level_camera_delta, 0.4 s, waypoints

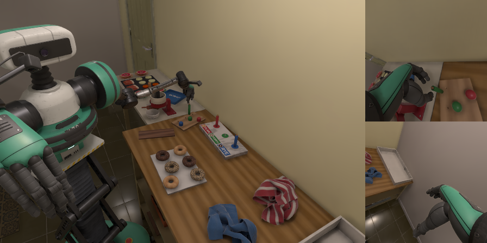R -232 304 268, 0 100 0, 85 0 -53, 96, tips 15 -12 123, 21 106 124, 4 106 125, -13 107 122, -28 104 102. L 49 715 1343, 0 100 1, -35 1 -94, 31, tips 15 -24 124, 23 -70 125, 6 -70 125, -10 -40 66, -21 -39 60. Base. Camera 841, 0 55 83, 100 0 0

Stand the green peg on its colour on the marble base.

R500500500 L501540501500500500495t500499500i500499500m500501500r500499500l500500499 B500500500
